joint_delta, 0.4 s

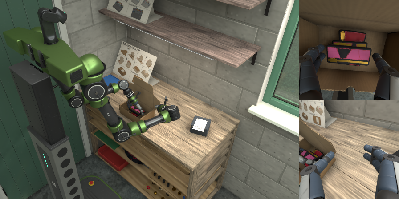R joints 25 12 88 68 -104 26, 623 -251 1027, 72 46 -53, 54 -84 0, 72, tips 0 -46 146, 12 44 147, -12 44 147. L joints -21 12 85 35 -73 102, 558 -21 910, 22 -1 -98, -2 -100 1, 119, tips 0 69 146, 12 -67 146, -12 -68 146. Torso joints 741. Camera -544 -1165 2274, 58 53 -62, 67 -74 0

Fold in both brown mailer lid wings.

Rt500500500m500500500 L496495600486424558499t500500500i500499500m500500500
